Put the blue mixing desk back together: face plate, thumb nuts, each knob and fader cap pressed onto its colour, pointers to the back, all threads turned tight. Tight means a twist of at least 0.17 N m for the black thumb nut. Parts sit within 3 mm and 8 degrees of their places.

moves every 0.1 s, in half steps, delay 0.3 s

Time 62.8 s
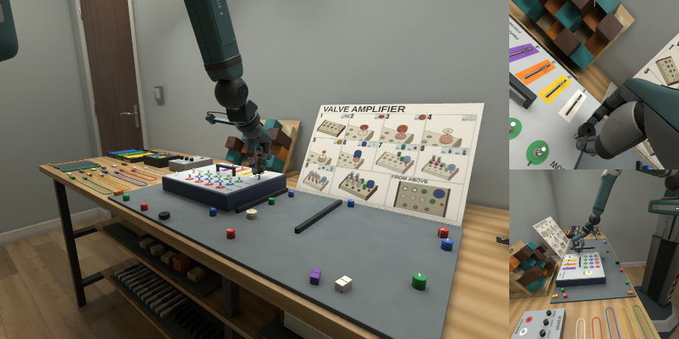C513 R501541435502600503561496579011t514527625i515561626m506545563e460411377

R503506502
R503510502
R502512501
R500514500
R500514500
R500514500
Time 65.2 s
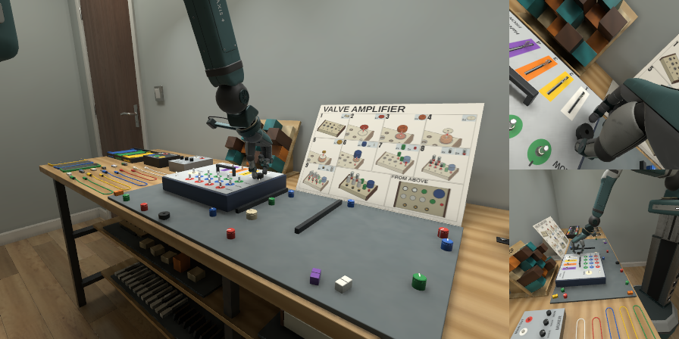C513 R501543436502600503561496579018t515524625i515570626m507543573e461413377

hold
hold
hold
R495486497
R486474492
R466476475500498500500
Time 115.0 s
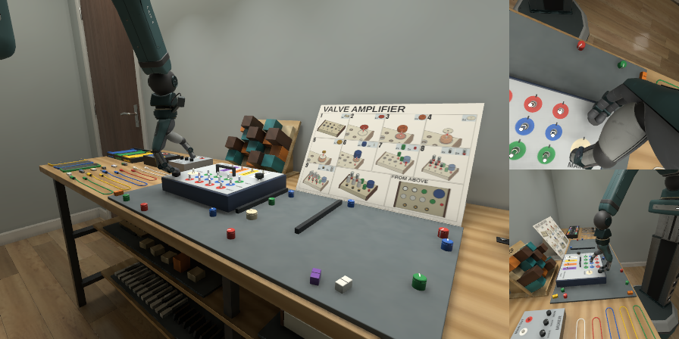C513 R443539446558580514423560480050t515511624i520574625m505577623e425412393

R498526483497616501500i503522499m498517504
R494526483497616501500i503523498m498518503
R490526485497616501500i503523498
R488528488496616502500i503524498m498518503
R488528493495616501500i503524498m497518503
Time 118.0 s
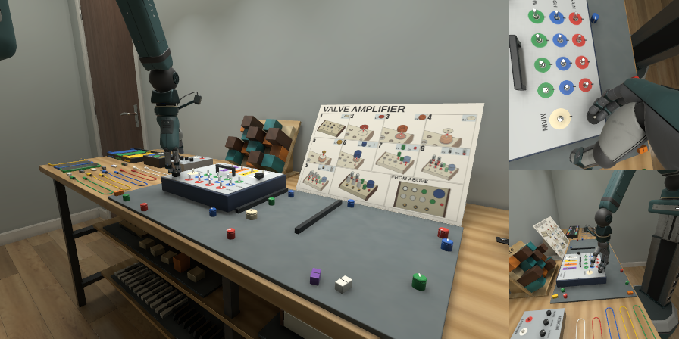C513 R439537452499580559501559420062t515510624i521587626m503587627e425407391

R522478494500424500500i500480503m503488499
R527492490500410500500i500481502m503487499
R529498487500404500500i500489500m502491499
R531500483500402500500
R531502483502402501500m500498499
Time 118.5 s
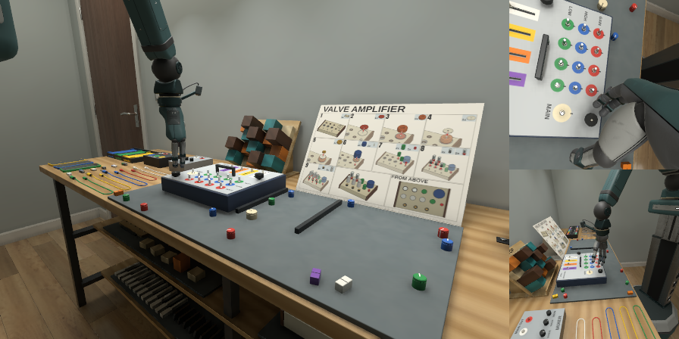C513 R441531450477580555530560426068t515510624i521594625m502593627e428402388

R532502482502402501500
R534502481500402500500
R539502481500402500500
R540502479500402500500
R543500479500400500500
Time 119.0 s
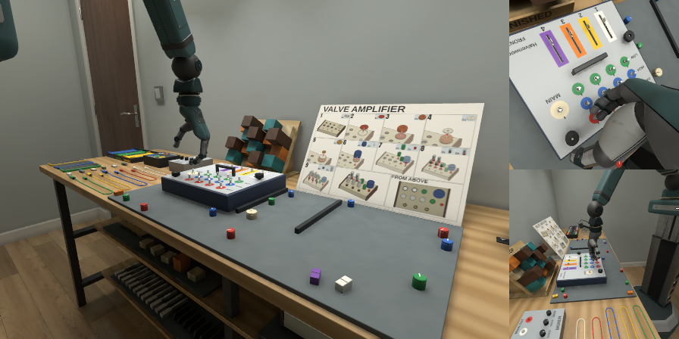C513 R449531444441580511578560485057t515511624i521583625m504583625e438403386

R544500480500400500500
R549502480500400500500
R552502482500398500500
R553500485500398500500
R552502486500398500500
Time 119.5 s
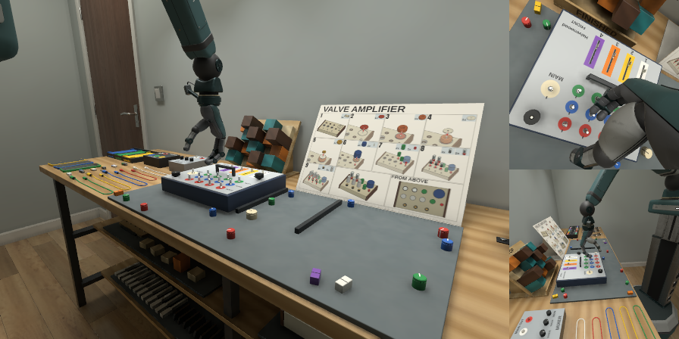C513 R461531436455580459559561554057t515511624i521583625m504583625e445407385

R554502490500396500500
R555500493500396500500
R556500496500396500500
R555500497500396500500
R554500499500396500500
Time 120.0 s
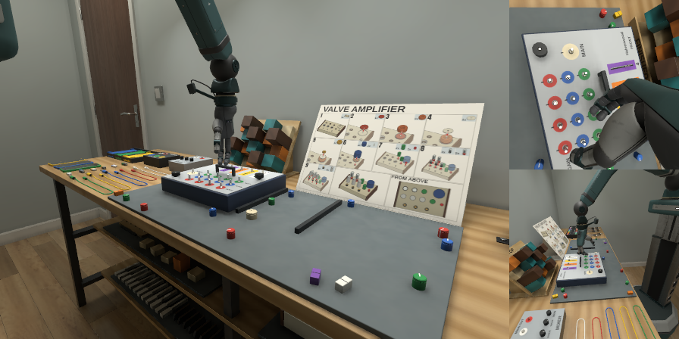C513 R476531432502580440497560580057t515511624i521583625m504583625e449411384

R552502503500396500500
R548502505500396500500
R547500507500396500500
R544500507500396500500
R542502508500398500500
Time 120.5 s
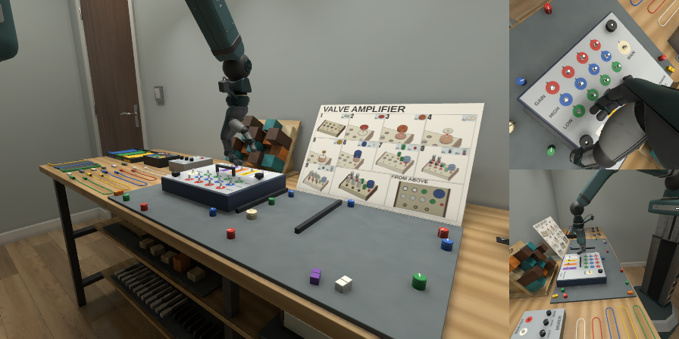C513 R492531433551580467433560543057t515511624i521583625m504583625e453414383

R537506508500406500500
R531510507500418500500
R520516505500444500500
R510518503500468500500
hold
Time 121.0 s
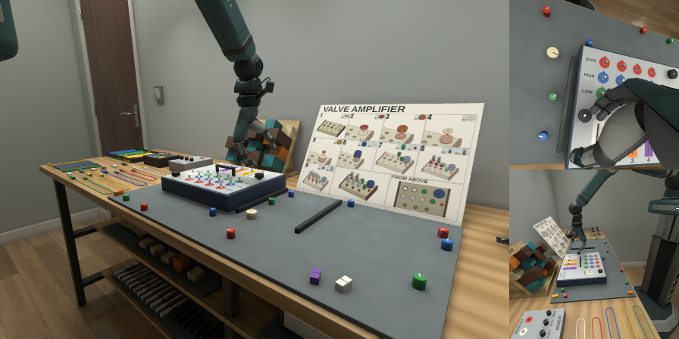C513 R505532437554580526428560465057t515511624i521583625m504583625e458416381

R500504500
hold
hold
R498512499
R496522500
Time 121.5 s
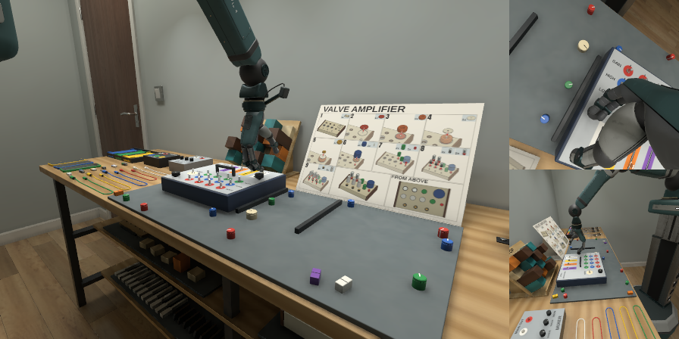C513 R507535438547580536437560451057t515511624i521583625m504583625e459418381

R496520500
R498512499501508498500
R501510494501548498500m500502501
R504510489500592500500i500505501
R504510486500614500500m500504502
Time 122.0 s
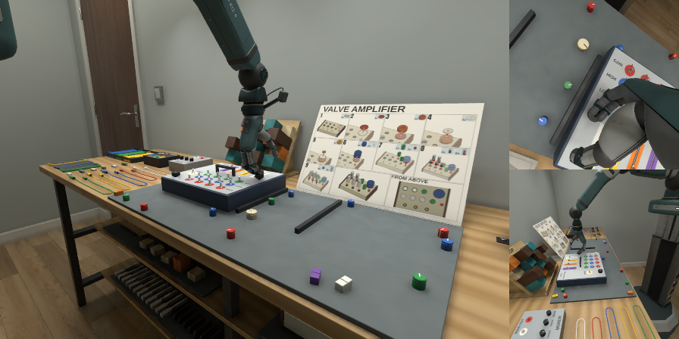C513 R506537438548580536436560451055t515511624i521580625m504581624e459420381

R503510483500618500500i501507501
R498510483501620498500m500505502
R496510484501622498500i501508500m500505501
R491512483500622500500i501508500m500505501
R490512485500620500500i501509500m500505501
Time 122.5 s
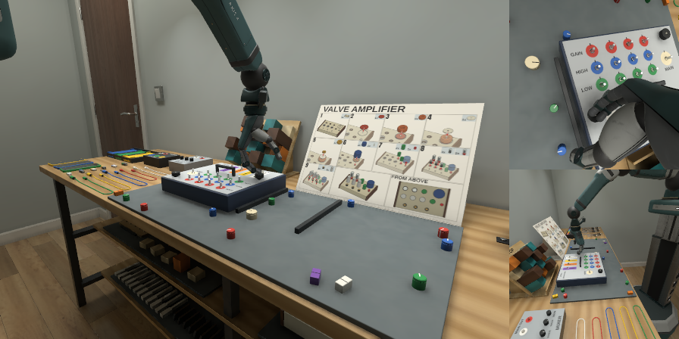C513 R506537432557580479425560527055t515511624i521580626m504581625e459423382

R487512487500620500500
R484512491499622502500
R484512495499622502500i501509500
R485514498499620502500
R486514501499620502500i501509500m499504502
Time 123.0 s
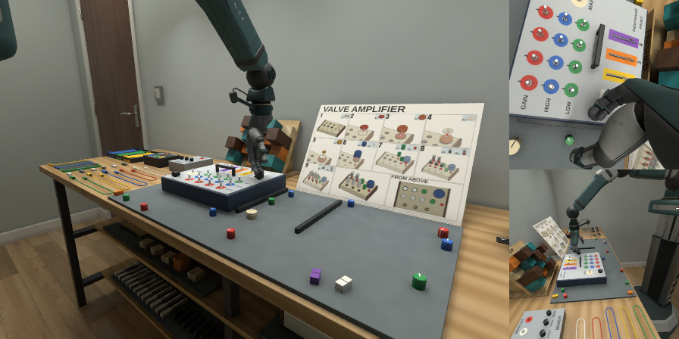C513 R501537429507580441492560580056t515511624i521581625m505583625e461424381

R486512504498620503500i501510500
R489512507498620503500
R490514508498620503500m498504501
R494514510498618503500i500510499
R497514510497618505500i500511499
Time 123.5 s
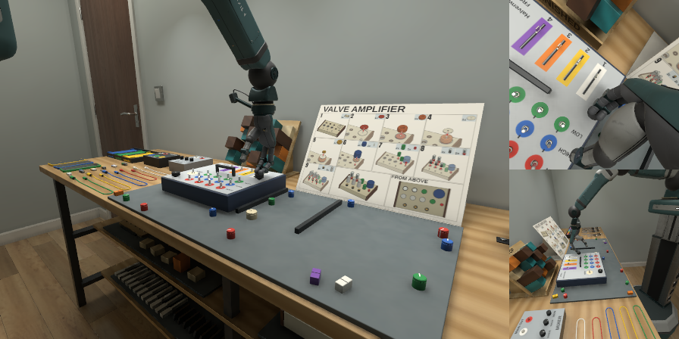C513 R495537432450581469568559544056t515511624i522581626m505583626e462421379

R500512512497618505500m498505501
R504512509498618503500m498506501
R507512509498616503500i499511500
R509512505498616503500
R511514502498616503500i500512500
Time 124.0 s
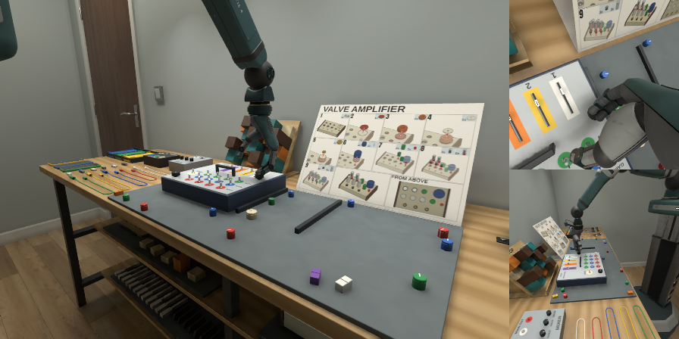C513 R496537438448580530570560462056t515511624i522582625m504582625e461418379

R512514500498618503500i500512500m499507501
R511512497498616503500
R510512494498608503500i500513500
R506514494499570502500
Ri500514499m499508500
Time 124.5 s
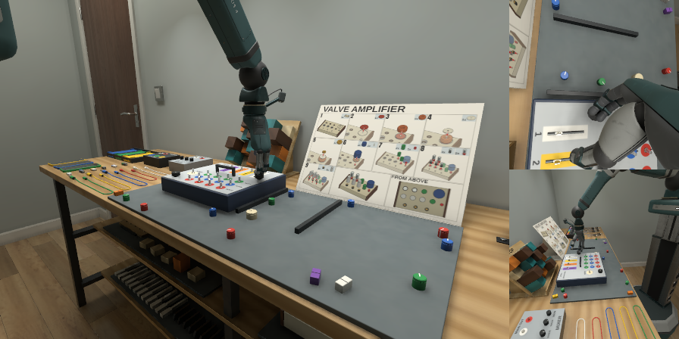C513 R501537441495579561508561421056t515511624i521581625m504582626e460417380

hold
hold
R498500499m500508501
R500490500i500515499
R500490500
R498492499500494500500i500507500m501499500
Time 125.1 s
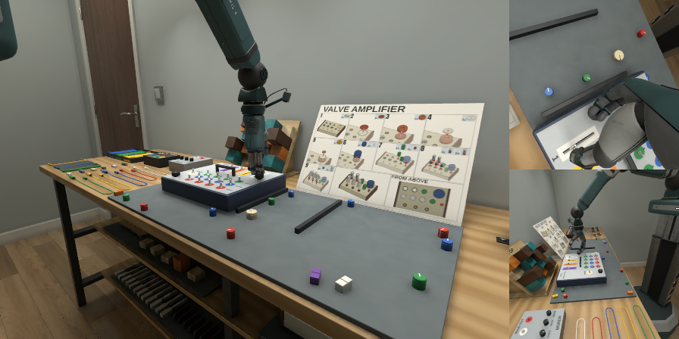C513 R503537441518580558476561424057t515511624i521582625m503583625e459418380

R493496500500454500500i500502500m501494499
R489500503500410500500i500497500
R486502501500390500500i500491501
R485500498500386500500i500490501m500498500
R484500495500386500500i500492500
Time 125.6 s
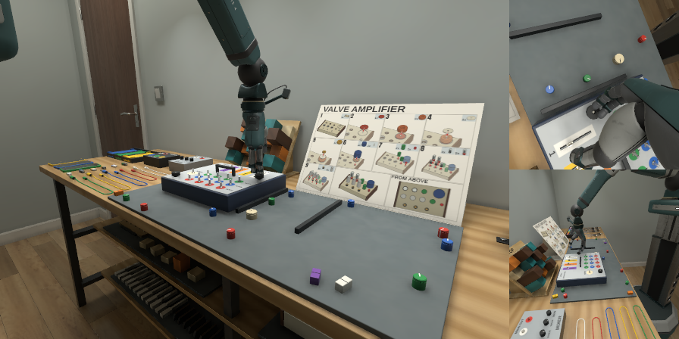C513 R502535441504580560494560420065t515511624i521595625m504586626e459416380

R486500492500386500500i500495500
R488500488500386500500
R490500485500386500500
R495500485500384500500
R497500485500384500500
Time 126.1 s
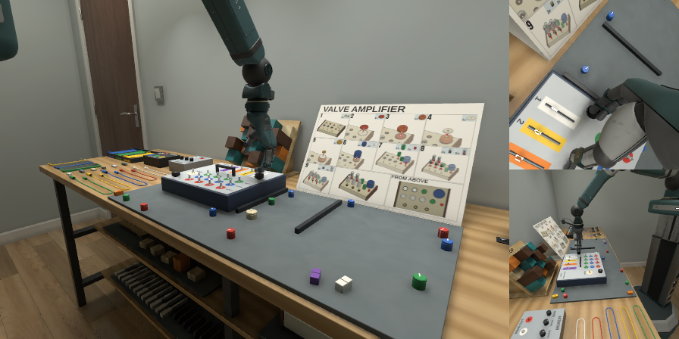C513 R496535439450580533567560456058t515510624i521583625m504583625e461417379

R500502484500384500500
R505502484500384500500
R508500486500382500500
R511500485500382500500
R513502489500382500500
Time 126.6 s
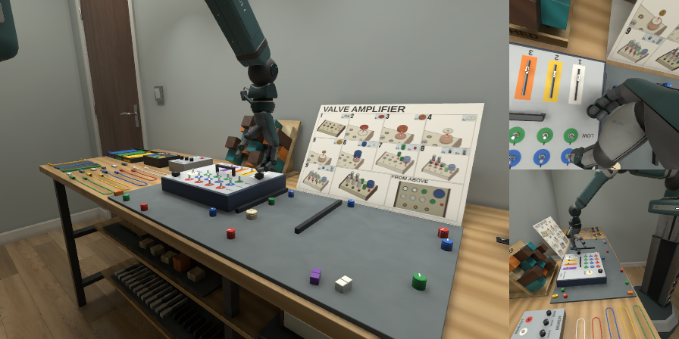C513 R495535433444580477574560530057t515511624i521583626m504583625e462419379

R516502493500382500500
R517500498500382500500
R516500500500380500500
R516500505500380500500
R515500506500380500500
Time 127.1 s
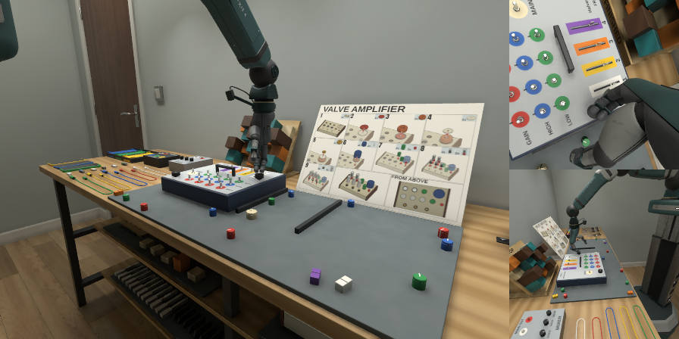C513 R500535428502580440498560580057t515511624i521583626m504583625e461423380

R513500510500380500500
R511500513500382500500
R507500516500382500500
R503500518500382500500
R500502516500382500500
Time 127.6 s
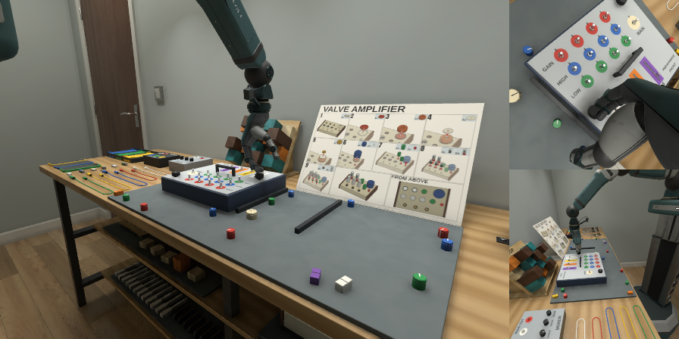C513 R506536431555580476427560533057t515511624i521583626m504583625e460422381

R496502514500392500500
R497500510500432500500
R498498503500474500500
hold
R500500500
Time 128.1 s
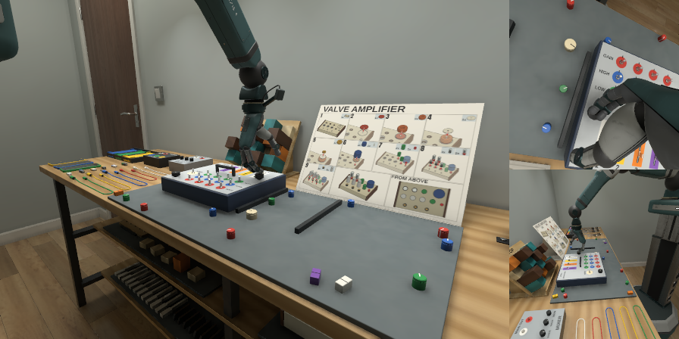C513 R507536437552580531432560459057t515511624i521583626m504583625e459419381

R500502500
R500510500
R499516497
R499514497
R499512497500508500500
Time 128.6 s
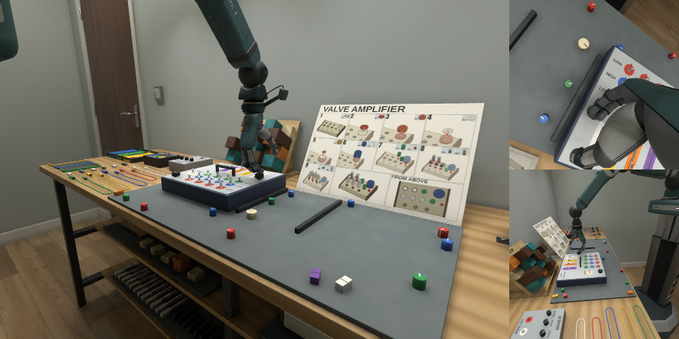C513 R506536438548580537437560451057t515511624i521583626m504583625e459419381

R502512492500548500500i500504500
R505510487500592500500m500503501
R503510483500614500500i501506500m500504501
R501510482500618500500i501507500m500505501
R497510482500620500500i501508500
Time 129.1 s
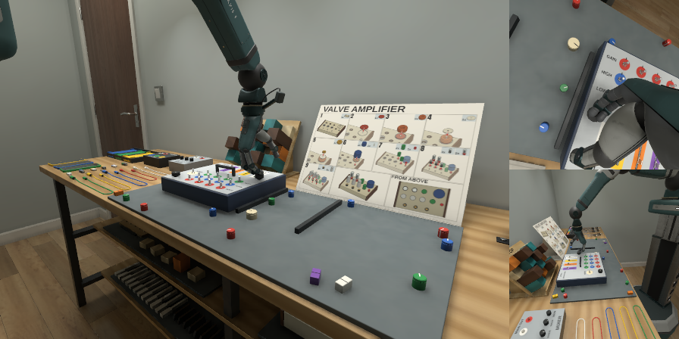C513 R506538436555580524427560468054t515511624i520578625m504580624e459420381

R495510481500620500500i501508500m500506501
R491510483500622500500i501509501
R489512484500622500500m500505502
R485512489499620502500i502509500m500505502
R484512491499620502500
